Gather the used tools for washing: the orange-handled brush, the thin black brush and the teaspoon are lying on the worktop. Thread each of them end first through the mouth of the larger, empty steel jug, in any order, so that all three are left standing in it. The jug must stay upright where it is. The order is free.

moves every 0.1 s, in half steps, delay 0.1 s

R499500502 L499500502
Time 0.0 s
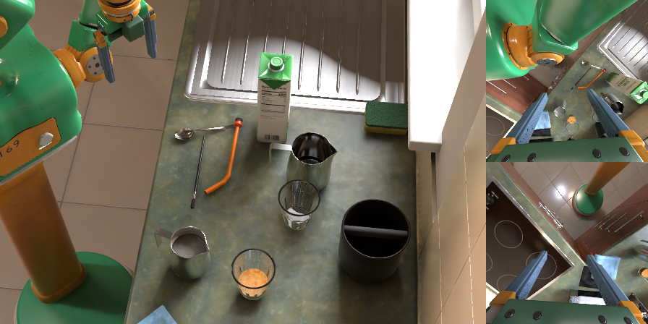C556 R386798383500600500577500564080e344754406 L450778490500600500577500564080e441745533

R499506502 L499506502
R499518502e500518500 L499518502e500518500
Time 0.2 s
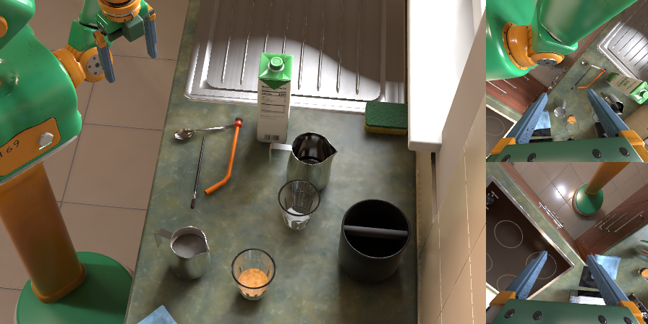C556 R386798383500600500577500564080e343754406 L450779490500600500577500564080e441745533

R499528502e502532501 L499530502e499532498
R498528501e502532501 L498530501e499532498
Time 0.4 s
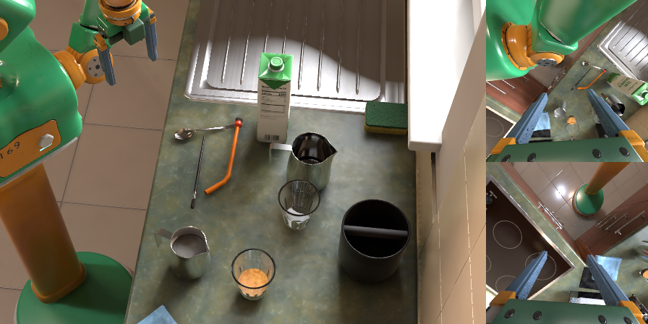C556 R386802383500600500577500564080e344757406 L450782490500600500577500564080e441748533

R498520501e500520500 L499518502e499520498
R499506502 L499506502
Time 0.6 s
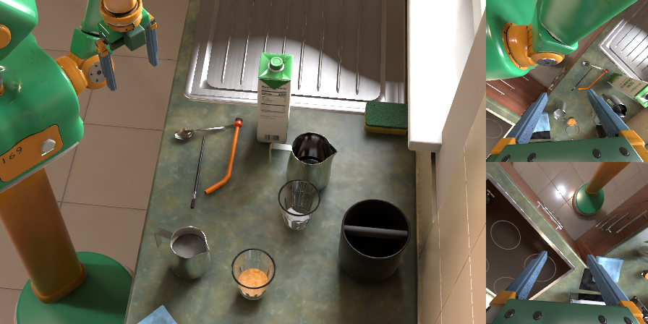C556 R386804383500600501577500564080e344760406 L450784490500600500577500564080e441751533

hold
hold
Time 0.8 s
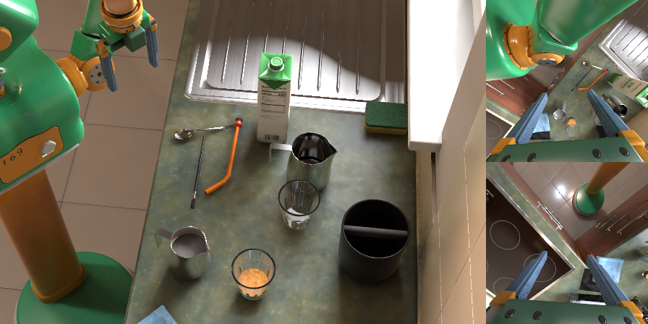C556 R386804383500600500577500564080e344760406 L450784490500600500577500564080e441751533

hold
hold
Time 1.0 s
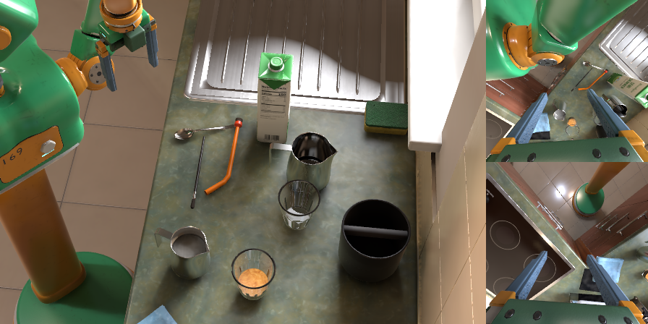C556 R386804383500600500577500564080e344760406 L450784490500600500577500564080e441751533

L512520507500496500460e522516510
L525544513500488500460e537530520
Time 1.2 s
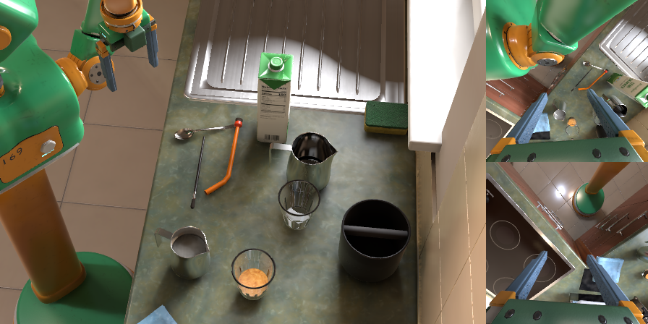C556 R386804383500600501577500564080e344760406 L451786491500600500576500565074e443752534

L535566512500476500460
L540582507500466500470
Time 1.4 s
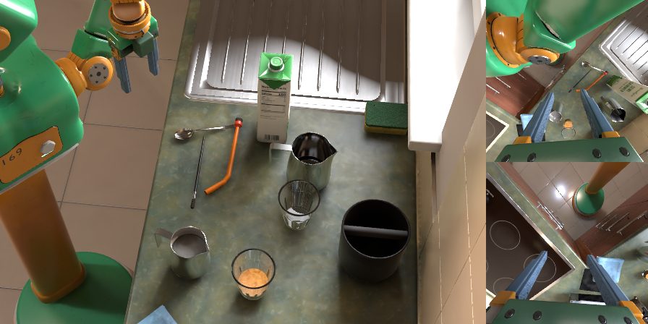C556 R386804383500600501577500564080e344760406 L455793492500600501570500571034e447756537

L539592503500462500500e518530520
L540594501501462498500e515526516
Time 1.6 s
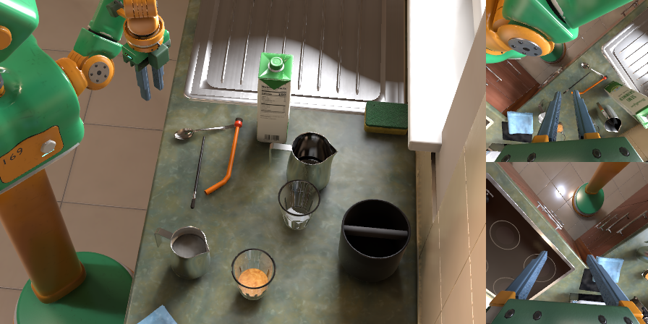C556 R386804383500600500577500564080e344760406 L460804492499600501560500580023e450760539

L542592506501462498500e521532515
L544592514499462498500e520538519
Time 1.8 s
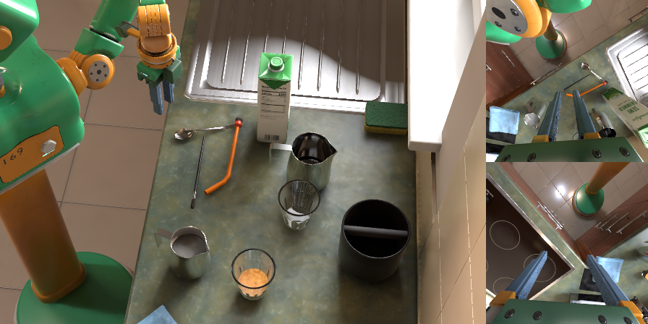C556 R386804383500600501577500564080e344760406 L464815493499600502548499588023e453763541

L549588525499462498500e511538524
L552582534499460496500e500528521
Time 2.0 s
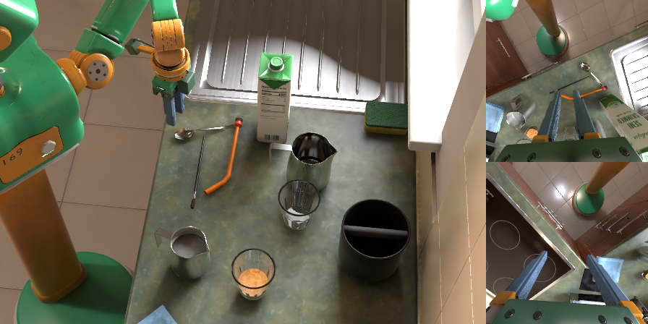C556 R386804383500600501577500564080e343760406 L470825495498600502535499594023e454768543

L553570545499460496500e487516521
L554562555499462496500e482508516
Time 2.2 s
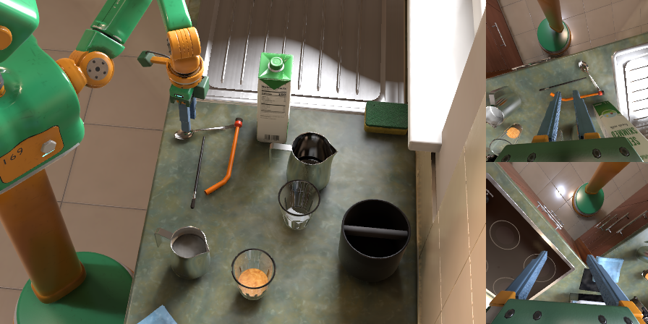C556 R386804383500600501577500564080e343760406 L476833500498600501520500598023e453770545

L554554563501462496500
L554550567501460496500
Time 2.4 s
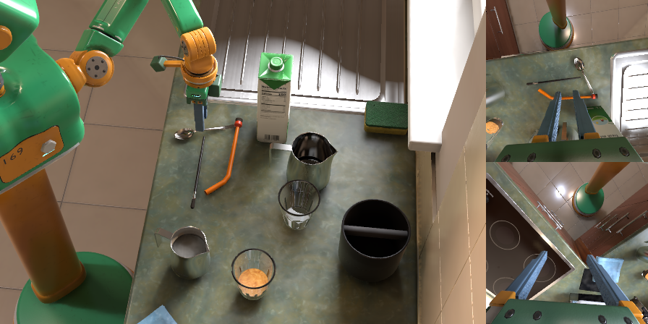C556 R386804383500600501577500564080e344760406 L481840507498600500507500600023e452771547

L549548567501460496500
L542546563501462498500
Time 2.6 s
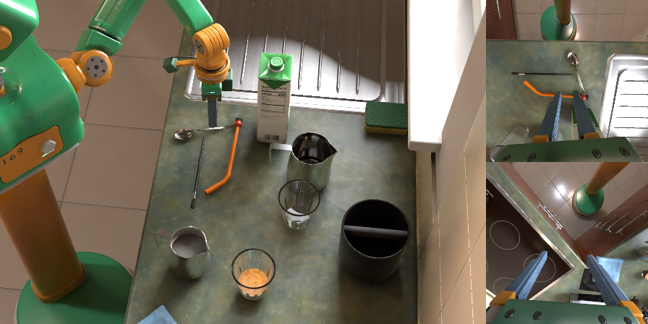C556 R386804383500600501577500564080e344760406 L487846514499600500492500600023e451772547

L528544546501470498500
L517542530501478496500
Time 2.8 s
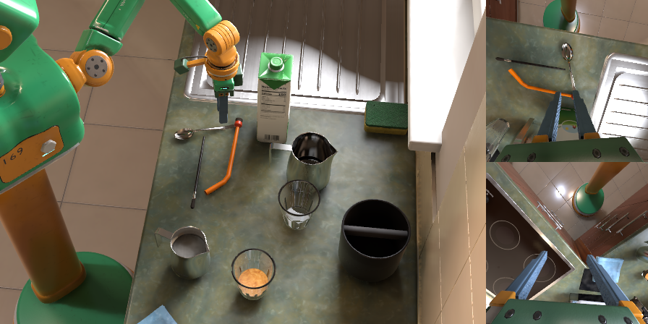C556 R386804383500600501577500564080e344760406 L490851519499600500481500598023e452773548

L507524517501488498500
L502506506
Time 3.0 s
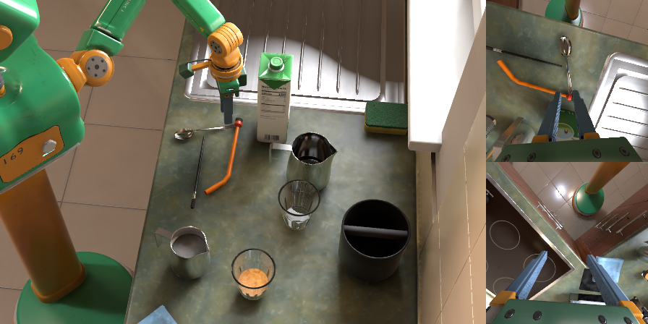C556 R387804383500600500577500564080e344760406 L491854521499600500476500597023e452774548

hold
hold
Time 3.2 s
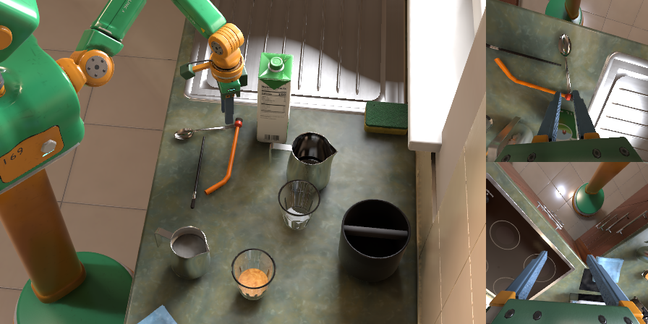C556 R386804383500600500577500564080e344760406 L491854521499600500476500597023e453774547

L499498502
hold
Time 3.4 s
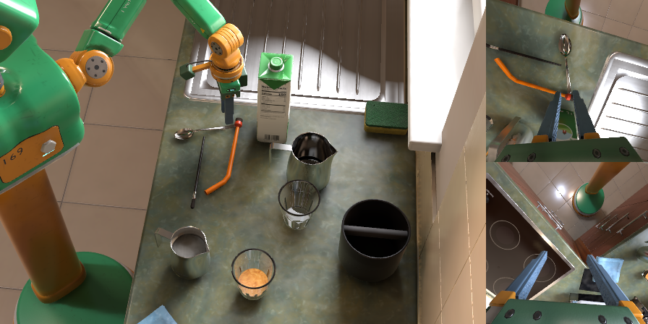C556 R386804383500600500577500564080e344760406 L491854521500600500476500597023e453773547

L499508502
L499526504
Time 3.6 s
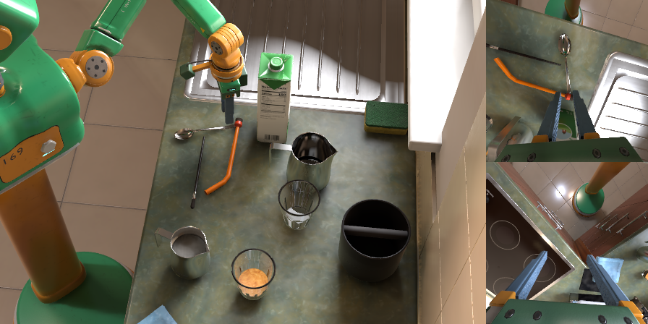C556 R386804383500600500577500564080e344760406 L491855521500600500476500597023e453774547

L499536504
L501536504499502498500
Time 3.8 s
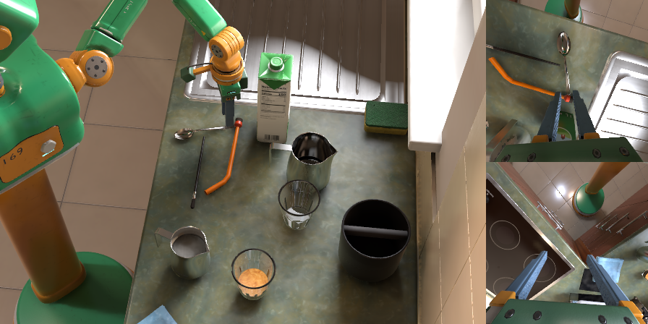C556 R386804383500600500577500564080e344760406 L491859521499600500476500597023e454775547

L499532504
L499526502
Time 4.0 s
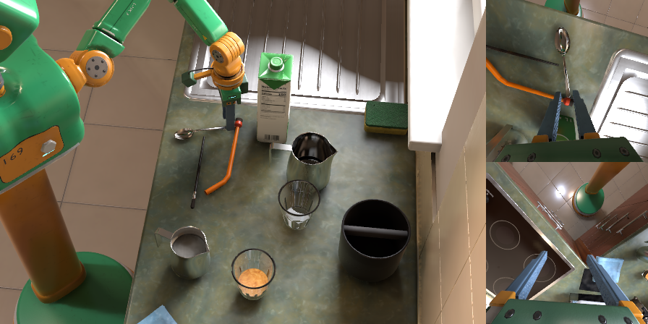C556 R387804383500600500577500564080e344760406 L491863522500600500477500597023e455776547

L498520501
L498516501
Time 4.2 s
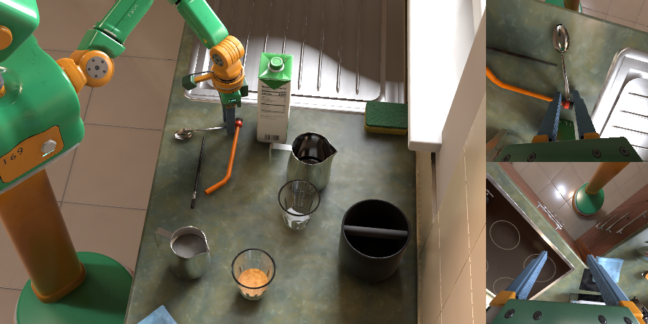C556 R386804383500600500577500564080e344760406 L491865522500600500477500597023e456777547

L498510501
L498506501500500500477
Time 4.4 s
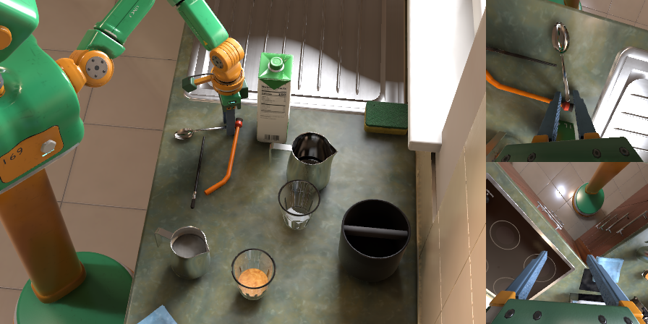C556 R386804383500600500577500564080e344760406 L491866522501600500477500597023e457777546

hold
hold
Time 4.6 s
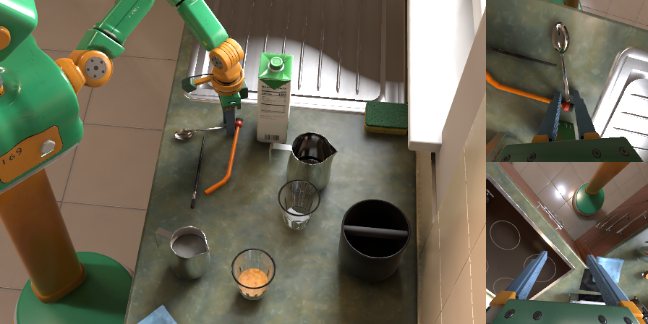C556 R386804383500600500577500564080e344760406 L491866523500600501477499597008e457777546

hold
hold
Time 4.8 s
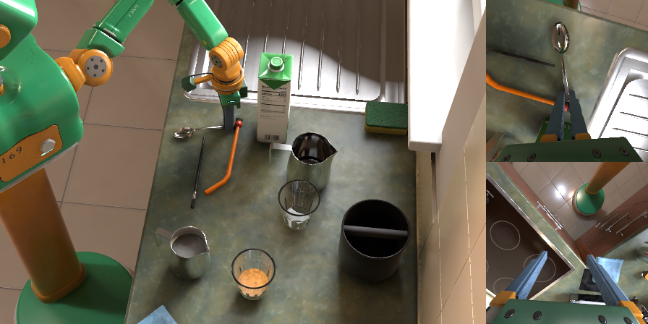C556 R386804383500600500577500564080e344760406 L491866522500600501477500597008e457777546

hold
hold
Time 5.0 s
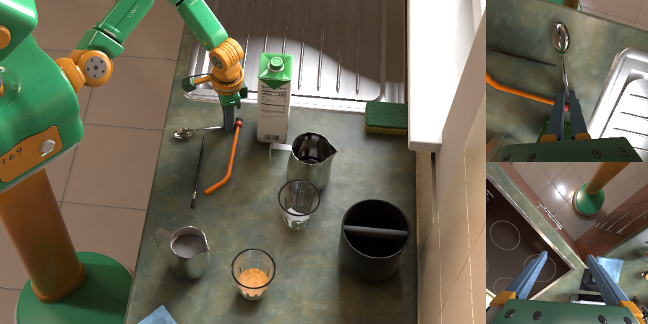C556 R386804383500600500577500564080e344760406 L491866522500600501477499597008e457777546

hold
L501480496505502494500
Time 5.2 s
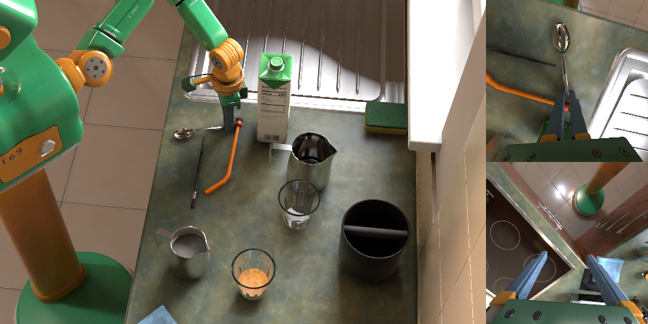C556 R386804383500600500577500564080e344760406 L491866522500600500477500597008e457777546

L502452491509504487500
L503426476515508479500
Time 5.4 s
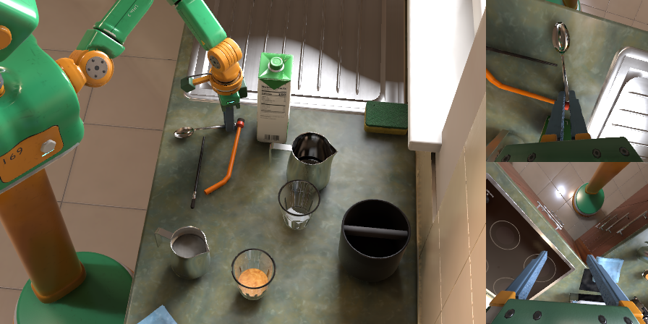C556 R387804383499600500577500564080e344760406 L492861521505600504478497598008e455775546

L506410457517510474500
L512410442518510470500
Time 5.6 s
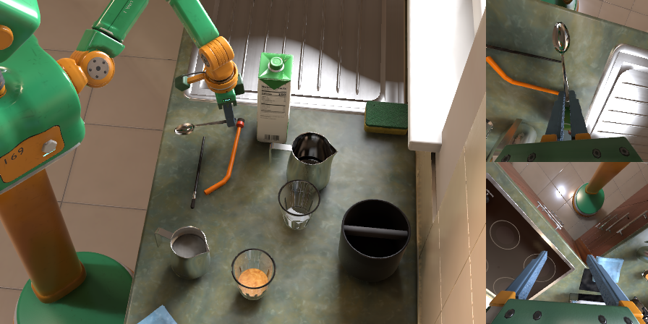C556 R387804383499600500577500564080e344760406 L493851516516598511481492598008e454771545

L520418434515510466500
L529424429512510465500
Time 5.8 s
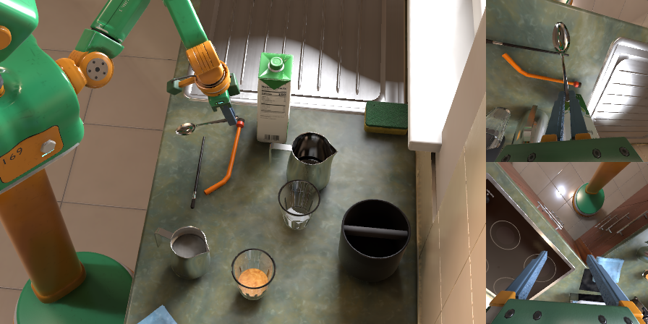C556 R386804383500600500577500564080e344760406 L495842509528595516484488598008e457770543

L536428431510510464500
L542430437507508462500
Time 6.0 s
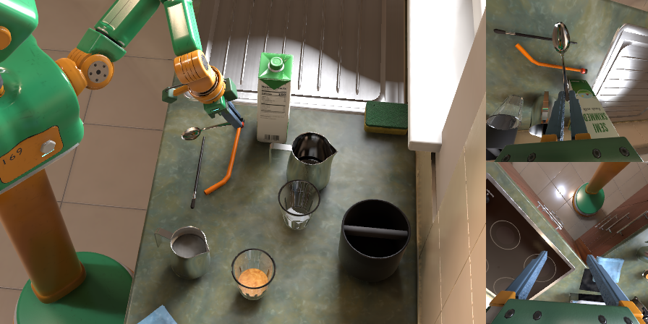C556 R386804383499600500577500564080e344760406 L500834501541589519485486598008e463772538

L544432445505506461500
L546434453503506461500
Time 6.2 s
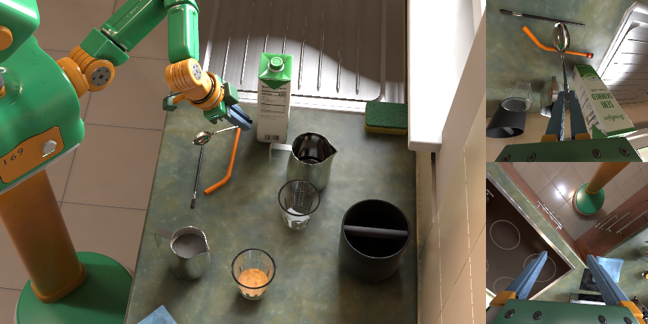C556 R387804383499600500577500564080e344760407 L505826495554582520485485598008e466769532

L550436458501508462500
L555438467501508460500
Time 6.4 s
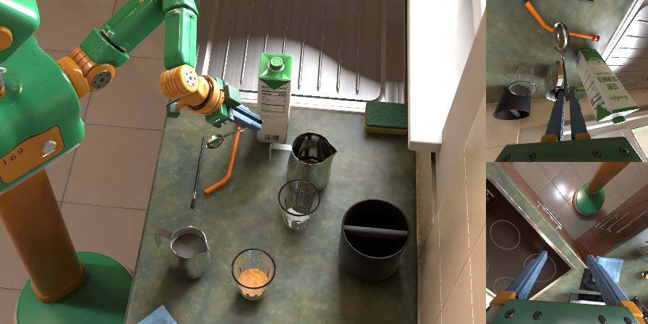C556 R386804383500600500577500564080e343760407 L510819490565573520486486598008e465765528

L558442478501506460500
L561446488500504458500
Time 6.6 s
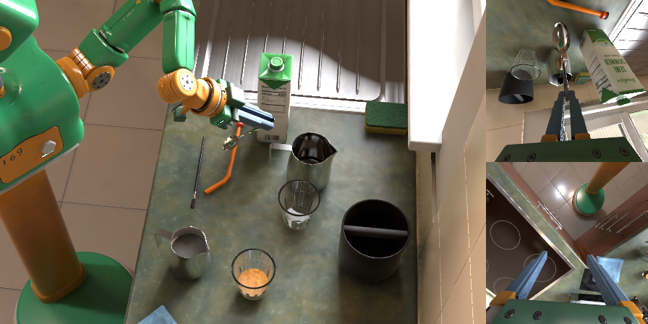C556 R386804383500600500577500564080e343760407 L517813487575563519486488598008e465763525

L561452496500502458500
L559458503498500459500
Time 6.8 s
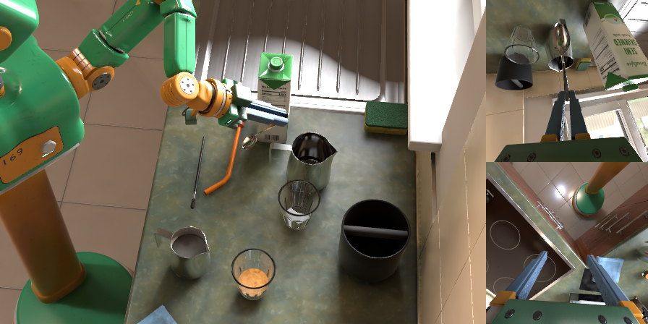C556 R386804383500600500577500564080e343760406 L524808487584551518485490598008e465762524

L559464507498500459500
L555472511498500459500
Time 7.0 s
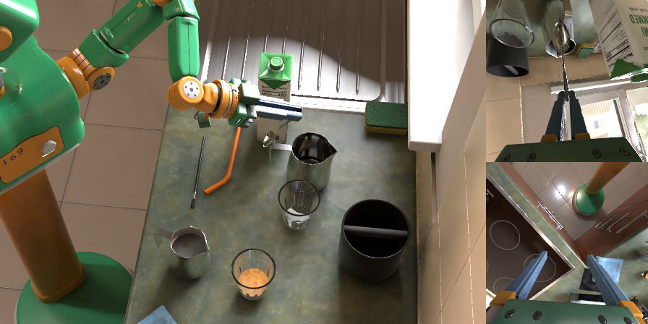C556 R386804383500600500577500564080e343760407 L530805487591538518484493598008e466763523

L554482513499498461500
L550492512499498469500
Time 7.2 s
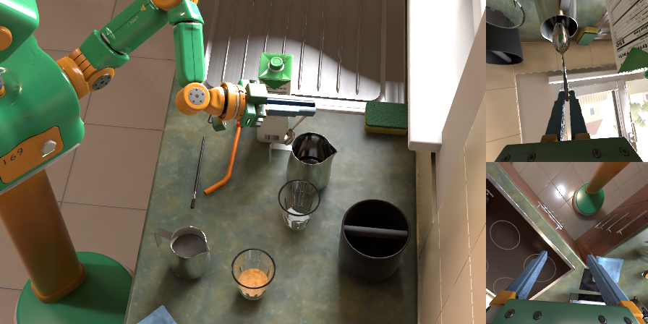C556 R386804383500600500577500564080e343760407 L537803488595524518482495598008e469765522

L541502511498498478500
L521502508
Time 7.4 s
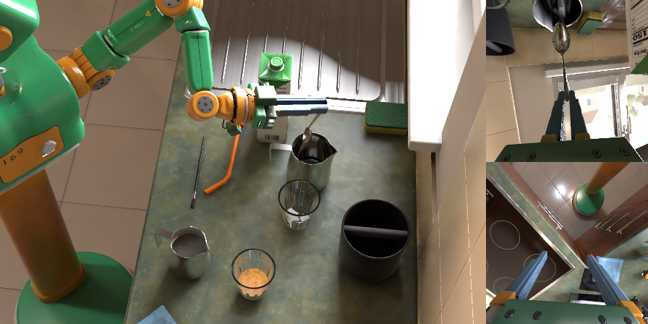C556 R386804383500600500577500564080e343760407 L542803489597516519481498598008e471767520

L504500505501500496500
hold
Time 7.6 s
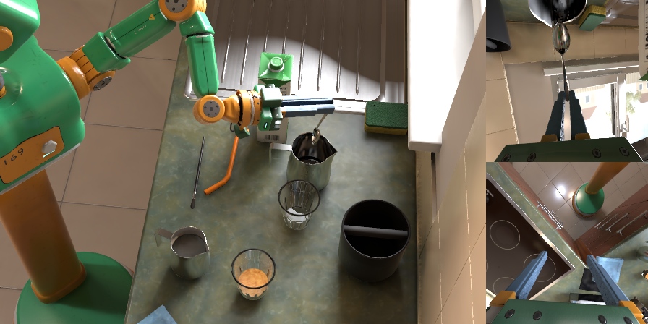C556 R387804383500600500577500564080e343760407 L543803490597515519481498598008e471767520

hold
hold
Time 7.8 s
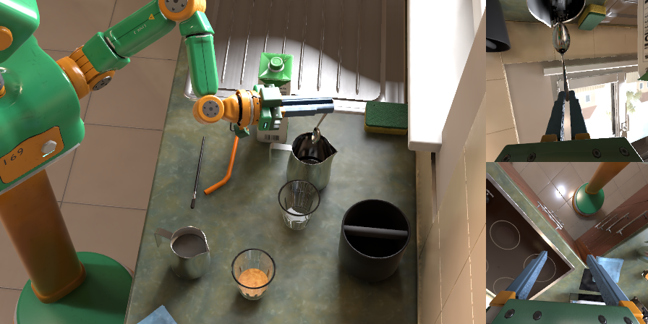C556 R386804383500600500577500564080e343760407 L542803490597514519481498598008e471767520

hold
L499498502
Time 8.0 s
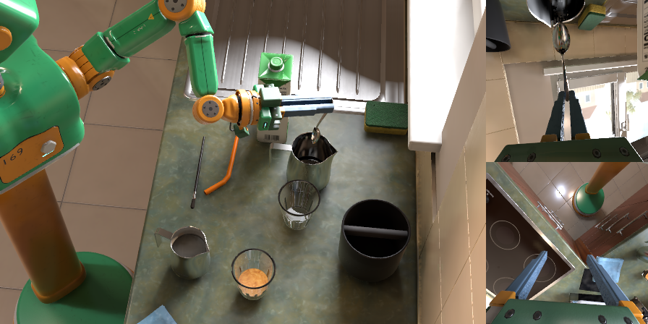C556 R386804383500600500577500564080e343760406 L542803490597514519481497598008e471767520

hold
hold
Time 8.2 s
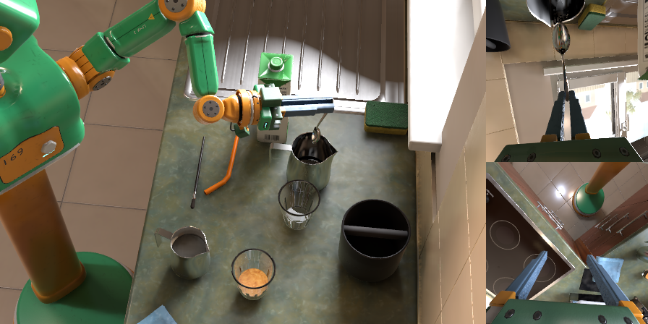C556 R386804383500600500577500564080e343760406 L542803490597514519481497598008e471767520

hold
L496520501
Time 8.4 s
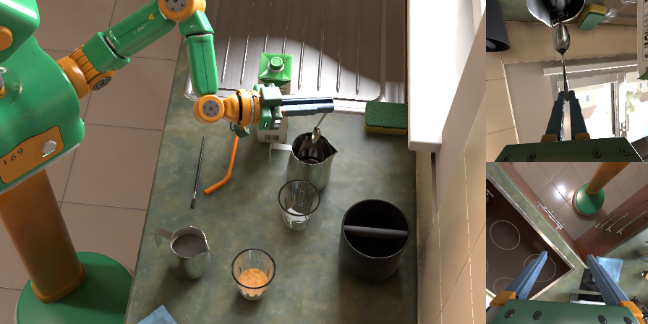C556 R386804383500600500577500564080e343760407 L542803490597514519481497598008e471767520

L498544501
L501566502
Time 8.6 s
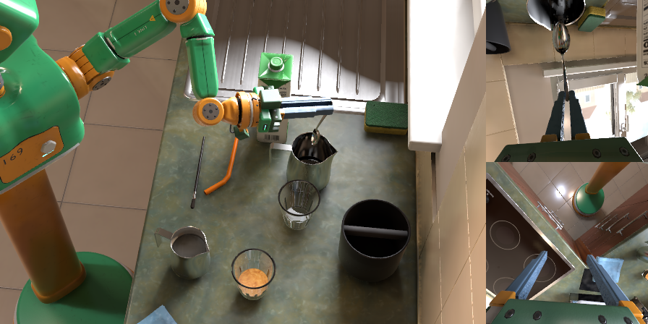C556 R386804383500600500577500564080e343760407 L542808490597514519481498598008e473769519

L502582501
L503584503
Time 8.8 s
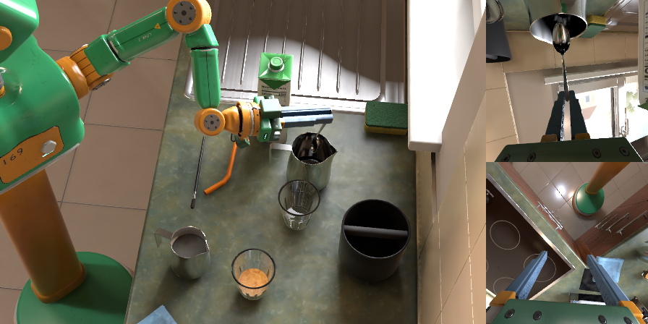C556 R386804383500600500577500564080e343760406 L543816490597513519481497598008e475774515

L501578502499500502500e519534459
L499564502e513522452
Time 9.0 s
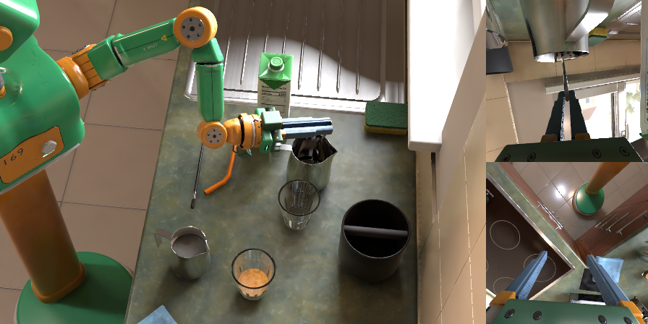C556 R387804383500600500577500564080e343760407 L544825490597513519481498598008e478778511

L498548501e508516456
L496532501
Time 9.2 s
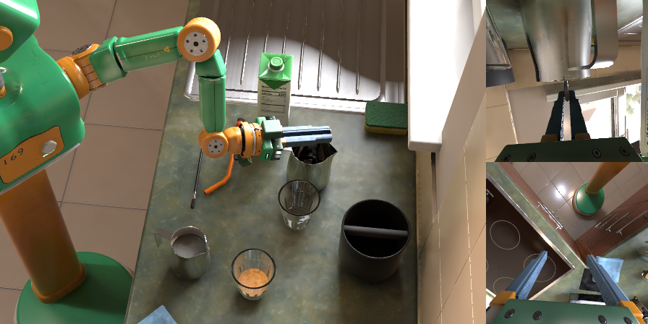C556 R386804383500600500577500564080e343760407 L544831490597514519481498598008e479779506

L496520501
hold
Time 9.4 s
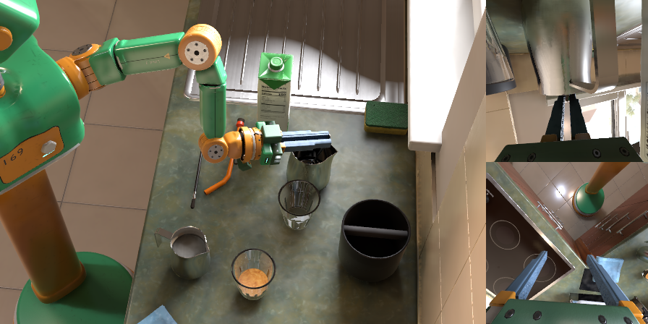C556 R386804383500600500577500564080e343760407 L544833490597514519482498598008e479781505

hold
hold
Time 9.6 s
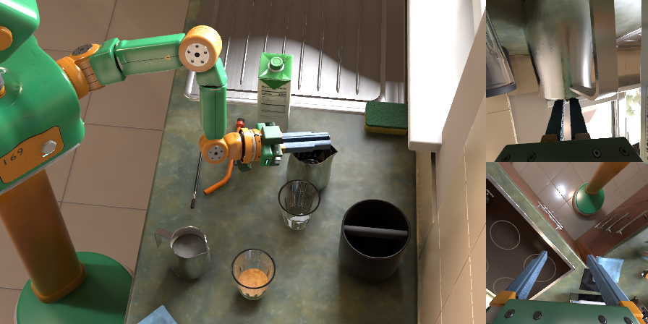C556 R386804383500600500577500564080e343760407 L544834490597515518482498598008e479781505

L498500501500498500515
hold
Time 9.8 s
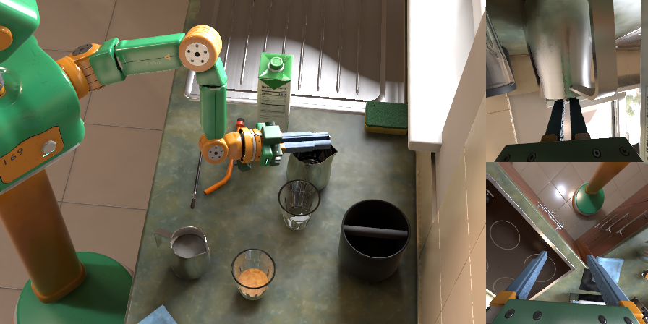C556 R386804383500600500577500564080e343760407 L544834490597515519481498598009e479781504

hold
hold
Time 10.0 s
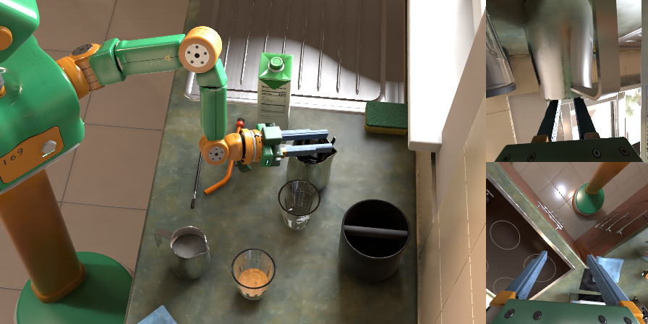C556 R386804383500600500577500564080e343760407 L544834490597515519481498598023e479781504

L494498502
L483494499496498507500
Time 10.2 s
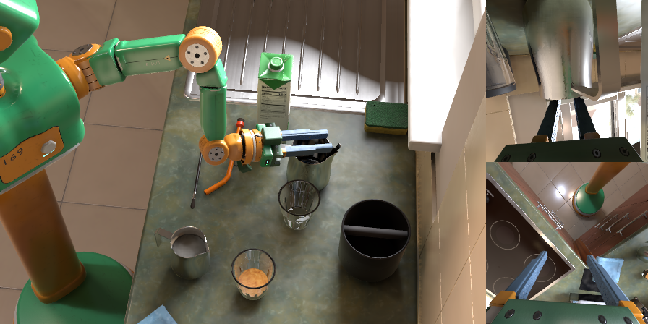C556 R386804383500600500577500564080e343760407 L543834490597515519481498598023e479781504

L470492497492494515500
L455488495490490522500
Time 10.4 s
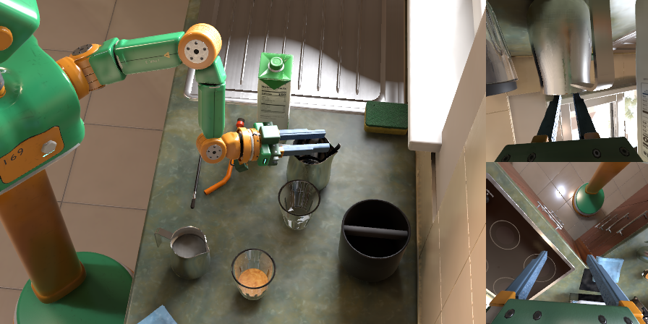C556 R386804383500600500577500564080e343760407 L540833489596521521479500598023e478778506

L446484493488488529500
L439484493486486531500
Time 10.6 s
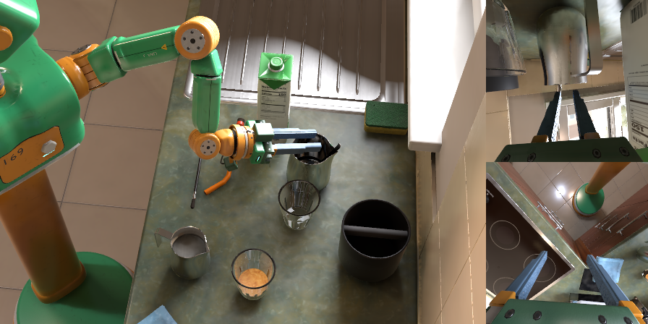C556 R386804383499600500577500564080e343760407 L535831489592532524474502597023e477774509

L435488492487486533500
L433494493487486533500
